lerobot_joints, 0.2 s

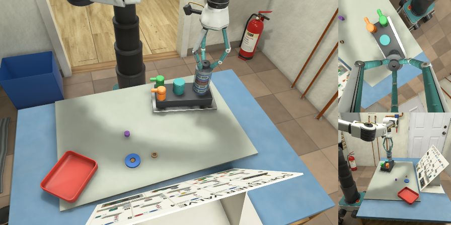R joints 73 -2 -77 72 -111 97 138, 475 185 981, 0 0 -100, -39 92 0, 28, tips 0 -22 198, 16 10 198, -18 10 199. Torso joints 463. Base. Camera 1054 -147 1484, -61 23 -76, 30 95 5
{"j1.pos": 72.7, "j2.pos": -1.5, "j3.pos": -77.3, "j4.pos": 72.5, "j5.pos": -111.0, "j6.pos": 96.8, "j7.pos": 137.9, "grip.pos": 16, "thumb_x.pos": 0.0, "thumb_y.pos": -22.2, "thumb_z.pos": 198.5, "index_x.pos": 16.4, "index_y.pos": 9.6, "index_z.pos": 198.5, "middle_x.pos": -17.7, "middle_y.pos": 10.2, "middle_z.pos": 198.8, "t1.pos": 462.7, "forward.pos": 0.0, "left.pos": 0.0, "turn_left.pos": 0.0}

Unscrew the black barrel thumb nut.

{"j1.pos": 73.9, "j2.pos": -1.3, "j3.pos": -79.0, "j4.pos": 72.3, "j5.pos": -109.3, "j6.pos": 95.5, "j7.pos": 118.3, "grip.pos": 8, "thumb_x.pos": 0.0, "thumb_y.pos": -10.2, "thumb_z.pos": 195.5, "index_x.pos": 2.4, "index_y.pos": 1.6, "index_z.pos": 193.5, "middle_x.pos": -2.7, "middle_y.pos": 2.2, "middle_z.pos": 193.8, "t1.pos": 462.7, "forward.pos": 0.0, "left.pos": 0.0, "turn_left.pos": 0.0}
